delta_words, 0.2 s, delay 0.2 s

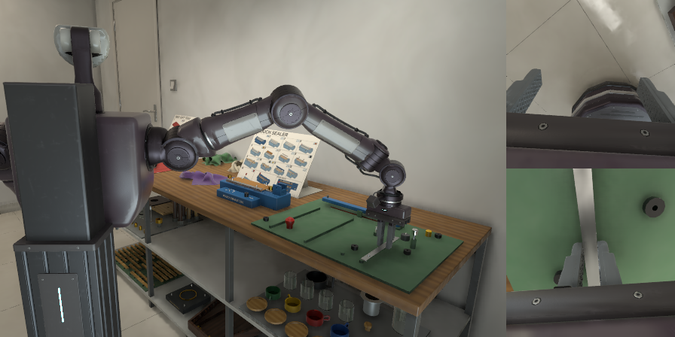R 391 433 902, 1 100 -1, -69 1 72, 15. L -630 588 1338, 0 100 0, 100 0 6, 110. Base. Camera 1237, 0 23 97, 100 -2 0

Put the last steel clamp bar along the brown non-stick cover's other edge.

R left 59 up 25 away 52 ccw 12 close 6 L left 1 tipaway 0 B500500500
